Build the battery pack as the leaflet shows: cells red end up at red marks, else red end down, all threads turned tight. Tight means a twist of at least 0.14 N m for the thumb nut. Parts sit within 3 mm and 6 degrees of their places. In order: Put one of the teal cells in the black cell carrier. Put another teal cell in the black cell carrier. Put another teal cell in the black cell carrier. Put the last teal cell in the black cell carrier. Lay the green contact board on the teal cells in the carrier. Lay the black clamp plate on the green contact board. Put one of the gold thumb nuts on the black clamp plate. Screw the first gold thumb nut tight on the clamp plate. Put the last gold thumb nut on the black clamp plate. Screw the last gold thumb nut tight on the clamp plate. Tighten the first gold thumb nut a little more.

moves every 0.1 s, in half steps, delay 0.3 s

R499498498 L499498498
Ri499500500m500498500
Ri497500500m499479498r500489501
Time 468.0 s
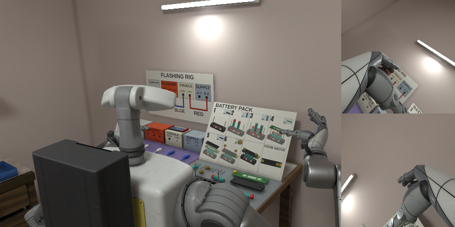C515 R604586512464483592589463528104t509490633i525612635m507613635r489613631e594672405 L465598588592483536539536416104t509510633i525388635m507387635r489387631e368672521

Ri494500500m498453484r499455493
Ri493500499m500442458r499437468
Rm501460454r500448443
Rm502484468r500477450
Rm501496488r501495478
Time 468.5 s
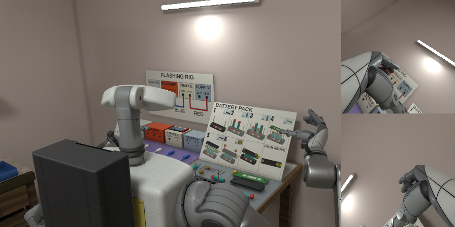C515 R604586512464483592589463528088t509490633i520612635m505575626r488581629e594672405 L465598588592483536539536416104t509510633i525388635m507387635r489387631e368672521

Rm500499493r501500493
Rm500500495
Rr501501497
hold
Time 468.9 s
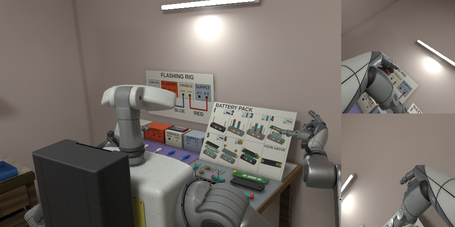C515 R604586512464483592589463528074t509490633i517612634m507547585r488543575e594672405 L465598588592483536539536416104t509510633i525388635m507387635r489387631e368672521

R499502498t501504501i500492502
R499512498t501507501i499489502
R498518497t502510500i500487501
R498512497t502510500i500489500
Rt502510500i500490500
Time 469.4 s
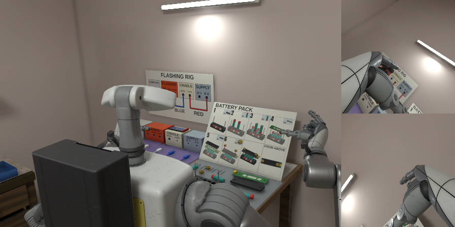C515 R604586513464483592589463528072t509491633i517610634m507547580r490544572e594672405 L465598588592483536539536416104t509510633i525388635m507387635r489387631e368672521

Rt502510500i500490500
Rt502510500i500490500
Rt502510500i500489500
Rt502510500i500489500
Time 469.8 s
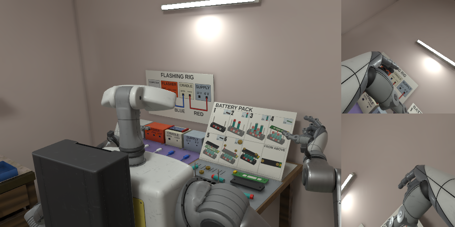C515 R604589512464483592589463528051t511504634i516594636m507547580r490544572e593673404 L465598588592483536539536416104t509510633i525388635m507387635r489387631e368672521

Rt502510500i500489500
R498496497t501508500i500494499
Rt501507500i500495499
Rt500497500
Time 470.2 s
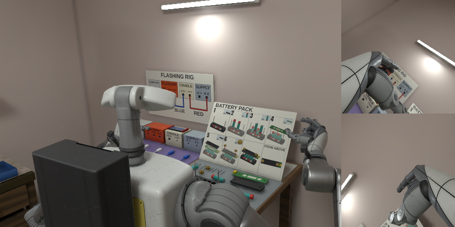C515 R604589512464483592589463528032t513516634i516581636m507547580r490544572e593673404 L465598588592483536539536416104t509510633i525388635m507387635r489387631e368672521

Rt500508498i501487497m500500498r500500498
Rt500501500i499501500m500499500r499500500
Rt500504500i499502501m500500501
Rt500501501r500500501
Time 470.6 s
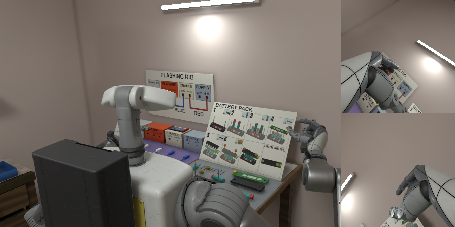C515 R604589512464483592589463528020t514524634i517573635m507547580r490544572e593673404 L465598588592483536539536416104t509510633i525388635m507387635r489387631e368672521

Rt501513497i502488497m500500499r500500499 L499496498
R499492498t500500501i500501500m499500500r501500500e500492500 L499492498e503494500
R499482498t500503500i500498500m499500500e500484500 L499484498e502486499
R499474498t499495502i499507502m500500501r500500501e500476500 L498476497e502478499
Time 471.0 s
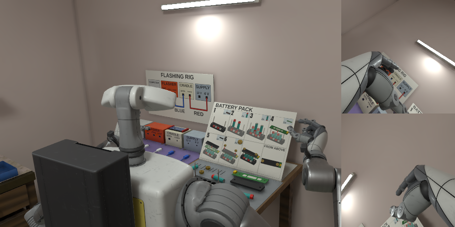C515 R604589512464483592589463528016t515527634i516572635m507547580r489544571e593673404 L465598588592483536539536416104t509510633i525388635m507387635r489387631e368672521

R500468497e500470500 L498468497e501470502
R500462497e500462500 L499460498e501462502
R499454498t500499500e501456502 L499454498e502456503
R498448497e504454505 L499448498e500452507
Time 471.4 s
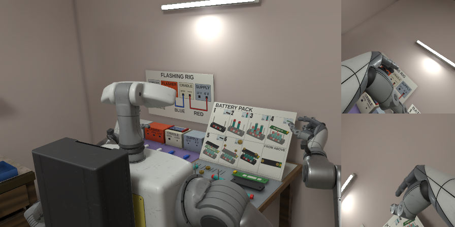C515 R604586512464483592589463528011t515531634i517569635m506547580r490544571e593670404 L465595588592483536539536416104t509510633i525388635m507387635r489387631e368669521

R498446497e506454508 L499446498e498450511
R499450498e504456505 L499452498e500454507
R499456498e501458502 L499458498e501460502
R499458498e498460501 L499458498e503460500
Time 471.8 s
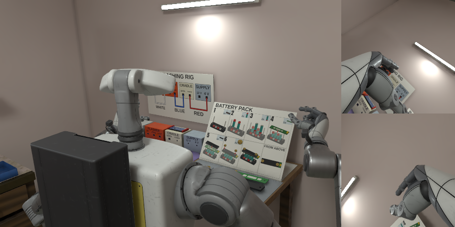C515 R604576512464483592589463528015t515529635i517572636m507547581r489544572e593661404 L465586588592483535539536416104t509510633i525388635m507387635r489387631e368660522

R499458498e498458501 L499456498e503458500
R499456498e500456500 L499456498e503458500
R499454498e500456500 L499456498e501456502
R498454497e501456502 L499454498e501456502
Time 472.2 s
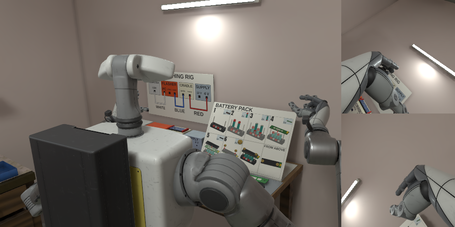C515 R604567512464483592589463528015t515529635i517572636m507547581r489544572e593652405 L465576588592483535539536416104t509510633i525388635m507387635r489387631e368651523

R498456497e500458500 L499456498e501458502
R499458498e500460500 L498458497e502460499
R499456498e501458502 L498456497e501458502
R499456498e501458502 L499456498e502458503
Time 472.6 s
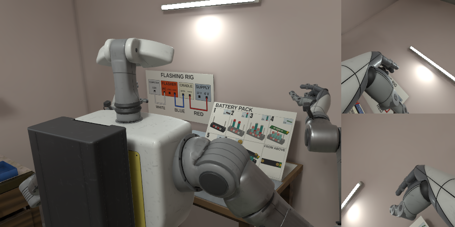C515 R604557512464483592589463528015t515529635i517572636m507547581r489544572e593643405 L465567588592483536539536416104t509510633i525388635m507387635r489387631e368641523

R499456498e500458500 L499456498e502458503
R500458497e500458500 L499458498e503460500
R499458496e499460498 L499458496e502460499
R498456497e501458502 L500456497e501458502
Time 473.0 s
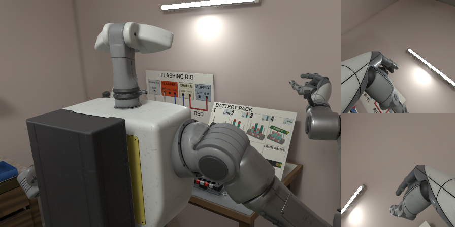C515 R604549512464483592589463528015t515529635i517572636m507547581r489544572e594634405 L465558588592483536539536416104t509510633i525388635m507387635r489387631e368633523

R499456498e500458503 L499456498e501458502
R499458498e500458500 L499458498e502460499
R499456498e500456500 L499456498e502458499
R498454497e501454502 L498454497e501456502
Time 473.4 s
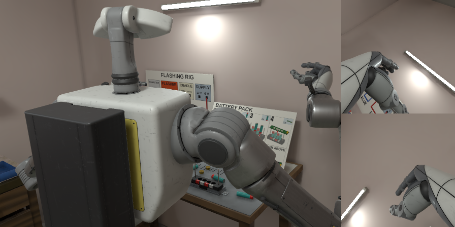C515 R604540512464483592589463528015t515529635i517572636m507547581r489544572e593625405 L465549588592483536539536416104t509510633i525388635m507387635r489387631e368624523

R498454497e502456503 L498454497e500456503
R499458498e501460502 L499458498e501460502
R499458498e498460501 L499458498e503460500
R499456498e501458502 L499456498e503458500
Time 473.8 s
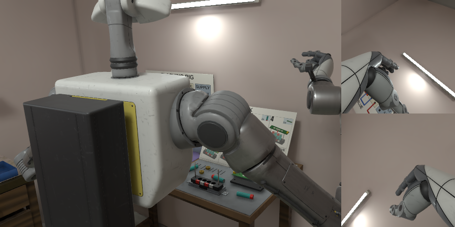C515 R604531512464483592589463528015t515529635i517572636m507547581r489544572e593616404 L465540588592483536539536416104t509510633i525388635m507387635r489387631e368615522

R498452497e501456502 L498454497e501456502
R498454497e501456502 L498454497e501458502
R499458498e500458500 L499458498e503460500
R499458498e500458500 L499456498e502458503
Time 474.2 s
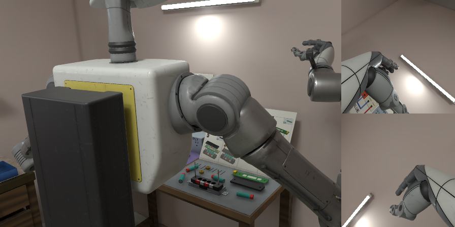C515 R604522512464483592589463528015t515529635i517572636m507547581r489544572e593607405 L465531588592483536539536416104t509510633i525388635m507387635r489387631e368606522

R500456497e500458500 L499456498e501458502
R499456496e500458500 L498458497e502460499
R498462497e498460497 L498464497e504464495
R498470497e495464494 L499470496e506468491
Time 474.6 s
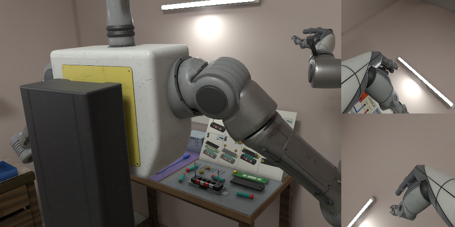C515 R604513512464483592589463528015t515529635i517572636m507547581r489544572e593598405 L465522588592483536539536416104t509510633i525388635m507387635r489387631e368597522

R499476498e495474496 L500476497e504476495
R499486498e500484500 L499484498e503486500
hold
R499496498 L499496498
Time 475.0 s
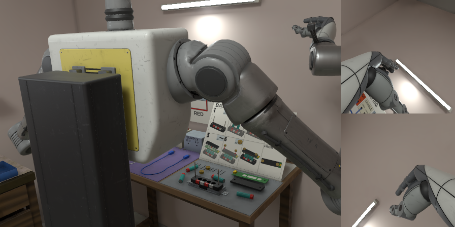C515 R604505512464483592589463528015t515529635i517572636m507547581r489544572e593590404 L465515588592483536539536416104t509510633i525388635m507387635r489387631e368589521

hold
hold
hold
B500502500
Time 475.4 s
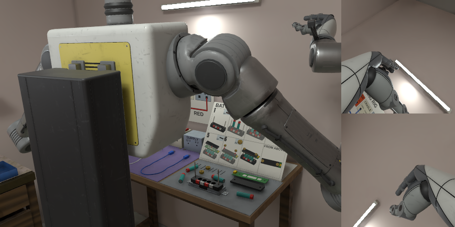C515 R604504512464483592589463528015t515529635i517572636m507547581r489544572e593588403 L465513588592483536539536416104t509510633i525388635m507387635r489387631e368587521

B501509500
B503519500
B505529500
B507538500
B508547500
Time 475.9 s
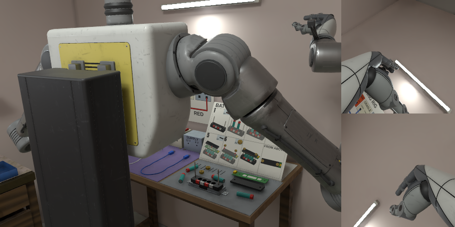C515 R604504512464483592589463528015t515529634i517572636m507547581r489544572e592588404 L464513588592483536539537416104t509510633i525388635m507387635r489387631e367587522

B509554500
B510560499
B511565499
B511568500
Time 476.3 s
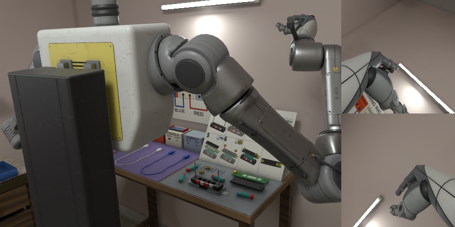C515 R592504524464483592589463528015t515529635i517572636m507547581r489544572e580588416 L453513600592483536539536416104t509510633i525388635m507387635r489387631e356587533

B511570500
B511570500
B511568500
B511565500
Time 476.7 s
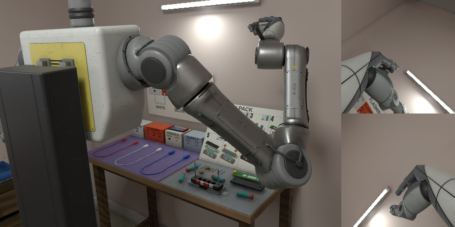C515 R573504542464483592589463528015t515529634i517572636m507547581r489544572e561588434 L434513618592483535539536416104t509510633i525388635m507387635r489387631e337587552

B510560499
B509554500
B508547500
B507538500
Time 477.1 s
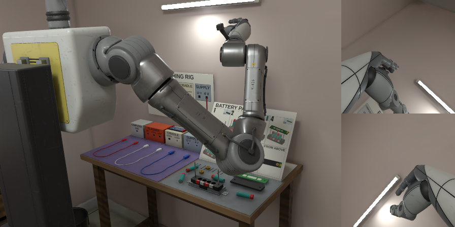C515 R551503563464483592589463528015t515529634i517572636m507547581r489544572e540588454 L412513639592483535539536415104t509510633i525388635m507387635r489387631e316587572

B505529500
B503519500
B501509500
hold
